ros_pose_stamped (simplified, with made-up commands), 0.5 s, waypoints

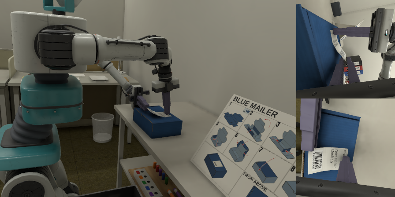R 573 58 89, 18 0 -98, 98 -1 18, 0. L 475 102 105, -6 -100 -7, -1 -7 100, 12. Base. Camera 2 -867 447, 43 86 -27, 90 -42 8
right_pose: {position: {x: 0.5730, y: 0.0582, z: 0.0886}, orientation: {x: 0.707, y: 0.702, z: 0.064, w: 0.061}}
right_gripper: {position: 0.0000}
left_pose: {position: {x: 0.4749, y: 0.1023, z: 0.1050}, orientation: {x: 0.731, y: -0.023, z: -0.019, w: 0.682}}
left_gripper: {position: 0.0120}
base: {forward: 0.0000, left: 0.0000, turn_left: 0.000}

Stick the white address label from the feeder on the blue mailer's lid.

right_pose: {position: {x: 0.5631, y: 0.0580, z: 0.0946}, orientation: {x: 0.707, y: 0.701, z: 0.064, w: 0.061}}
left_pose: {position: {x: 0.4688, y: 0.1912, z: 0.1430}, orientation: {x: 0.731, y: -0.022, z: -0.022, w: 0.682}}
left_gripper: {position: 0.0520}
base: {forward: 0.0001, left: 0.0000, turn_left: 0.000}
